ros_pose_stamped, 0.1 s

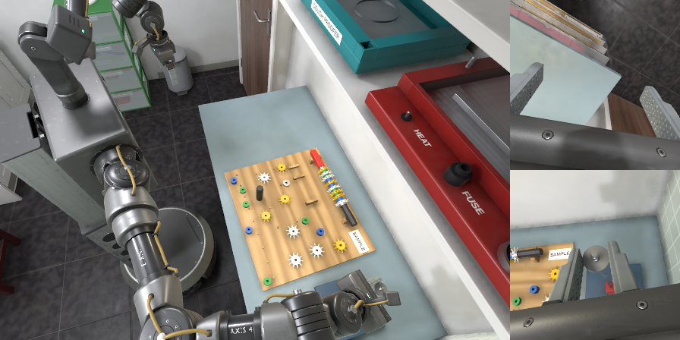R 473 -785 306, 80 -11 -59, -13 -99 0, 29. L 349 190 334, 0 0 -100, 0 100 0, 110. Base. Camera 144 -731 1017, 30 46 -83, 84 -54 1
right_pose: {position: {x: 0.4731, y: -0.7849, z: 0.3055}, orientation: {x: 0.889, y: -0.061, z: 0.452, w: 0.029}}
right_gripper: {position: 0.0287}
left_pose: {position: {x: 0.3495, y: 0.1895, z: 0.3338}, orientation: {x: 0.000, y: -1.000, z: 0.000, w: 0.000}}
left_gripper: {position: 0.1100}
base: {forward: 0.0000, left: 0.0000, turn_left: 0.000}

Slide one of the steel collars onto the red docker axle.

right_pose: {position: {x: 0.4741, y: -0.7852, z: 0.2790}, orientation: {x: 0.903, y: -0.061, z: 0.425, w: 0.029}}
right_gripper: {position: 0.0014}
left_pose: {position: {x: 0.3496, y: 0.1897, z: 0.3337}, orientation: {x: 0.000, y: -1.000, z: 0.000, w: 0.000}}
